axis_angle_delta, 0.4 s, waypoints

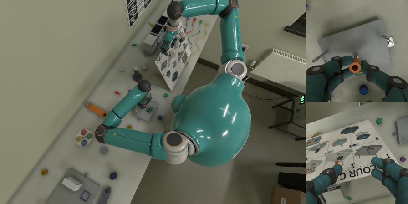R 408 -201 310, -1 0 -100, 0 100 0, 50, tips 0 -34 146, 12 33 147, -12 33 147. L 344 97 86, -1 3 -100, -11 -99 -3, 9, tips 0 13 145, 12 -14 146, -12 -12 147. Base. Camera 86 341 969, 24 -30 -92, -76 -65 2

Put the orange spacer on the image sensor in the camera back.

right gripper: 5.0; thumb: 0.0 0.0 0.0; index: 0.0 0.0 0.0; middle: 0.0 0.0 0.0
left position: 0.0 0.0 -0.8; gripper: 0.0; thumb: 0.0 -0.9 -0.4; index: 0.0 1.1 -0.4; middle: 0.0 0.6 -0.3
base: 0.0 0.0 0.0
